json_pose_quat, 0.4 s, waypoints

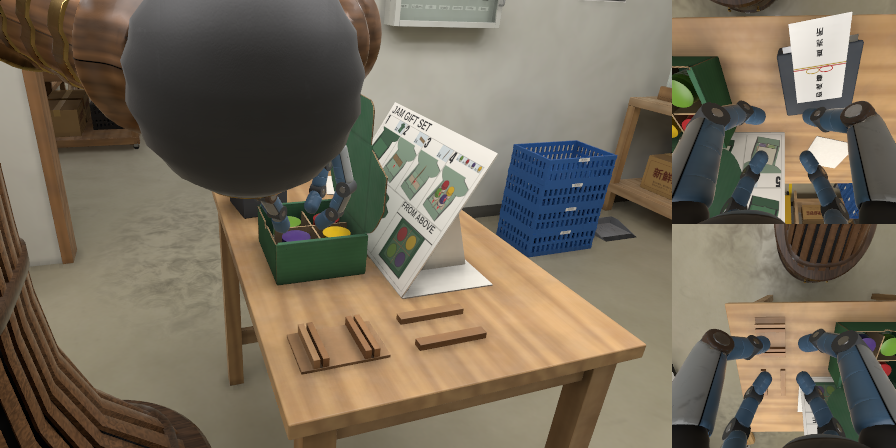R 424 -244 219, 0 0 -100, 72 70 0, 58, tips 0 -39 179, 40 0 179, 0 39 179, -39 0 179. L 511 230 150, 22 0 -98, -68 72 -15, 75, tips 0 47 179, 47 0 178, 0 -47 179, -47 0 178. Base. Camera 254 -880 505, 31 85 -42, 95 -32 4
{"right": {"position": [0.424, -0.244, 0.219], "rotation": [0.001, 0.389, 0.921, -0.001], "gripper": 0.058, "thumb": [0.000, -0.039, 0.179], "index": [0.040, 0.000, 0.179], "middle": [0.000, 0.039, 0.179], "ring": [-0.039, 0.000, 0.179]}, "left": {"position": [0.511, 0.230, 0.150], "rotation": [0.101, -0.374, 0.921, -0.042], "gripper": 0.075, "thumb": [0.000, 0.047, 0.179], "index": [0.047, 0.000, 0.178], "middle": [0.000, -0.047, 0.179], "ring": [-0.047, 0.000, 0.178]}, "base": [0.000, 0.000, 0.000]}

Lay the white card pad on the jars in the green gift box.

{"right": {"rotation": [0.001, 0.389, 0.921, -0.002], "thumb": [0.000, -0.039, 0.178], "middle": [0.000, 0.039, 0.178]}, "left": {"position": [0.608, 0.339, 0.143], "rotation": [0.226, -0.369, 0.897, -0.089], "ring": [-0.046, 0.000, 0.178]}}
